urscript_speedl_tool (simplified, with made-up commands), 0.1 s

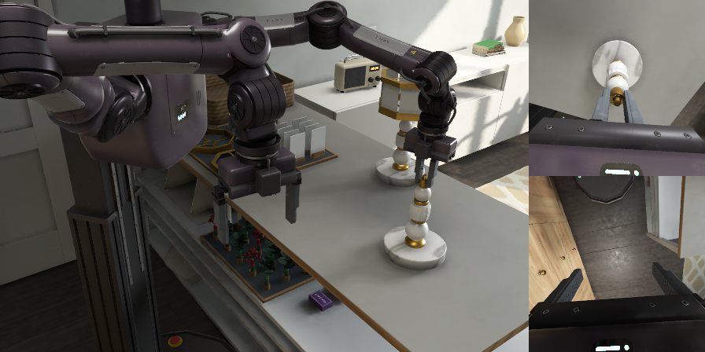R -13 473 706, 0 100 0, 88 0 47, 110. L 387 636 1139, 0 100 0, 76 0 -65, 20. Base. Camera 1594, 0 48 88, 100 1 0

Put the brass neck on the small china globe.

right: speedl(in_tool([0.000, 0.000, 0.000, 0.00, 0.00, 0.00]), a=5)
right: rq_move(0)
left: speedl(in_tool([0.000, -0.001, 0.008, 0.01, 0.00, -0.09]), a=5)
left: rq_move(177)
set_base([0.000, 0.000, 0.00])
